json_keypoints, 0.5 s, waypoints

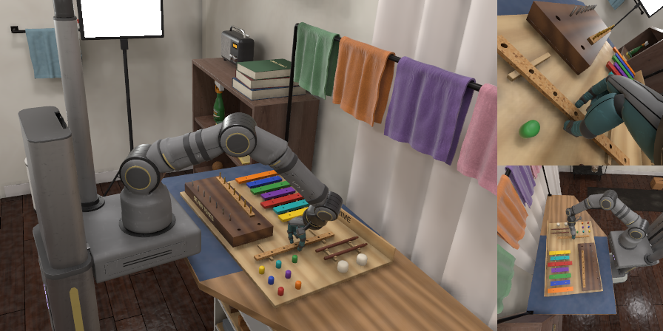R 462 -138 29, 0 0 -100, 1 100 0, 16, tips 12 20 104, 13 60 106, 5 36 62. Base. Camera -250 -1035 838, 46 77 -44, 87 -49 4
{"arm": {"points": [461.4, -138.2, 149.1, 461.7, -155.8, 29.1, 462.1, -120.1, 29.2], "thumb": [12.3, 19.8, 104.3], "index": [12.6, 59.7, 105.8], "middle": [5.4, 36.5, 62.4]}, "base": [0.0, 0.0, 0.000]}

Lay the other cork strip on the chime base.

{"arm": {"points": [461.4, -137.7, 149.0, 461.9, -151.3, 29.0, 462.2, -123.7, 29.1], "thumb": [12.3, 24.8, 104.3], "index": [12.6, 53.8, 105.8], "middle": [5.4, 36.5, 62.6]}}
